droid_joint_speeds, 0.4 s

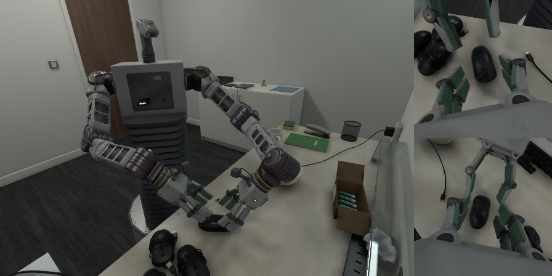R joints 54 -3 -46 60 -114 65 -43, 680 203 84, 12 73 -67, 99 -16 0, 60. L joints 57 32 -39 53 -91 97 -90, 693 273 56, -10 -63 -77, -99 16 0, 74. Torso joints 246. Camera 1167 181 544, -90 8 -42, 11 99 -4

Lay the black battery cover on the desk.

[0.01, -0.09, 0.01, -0.14, 0.04, -0.09, -0.08, 0.46, -0.05, -0.04, -0.03, -0.04, -0.01, -0.07, -0.05, 0.59, 0.000]
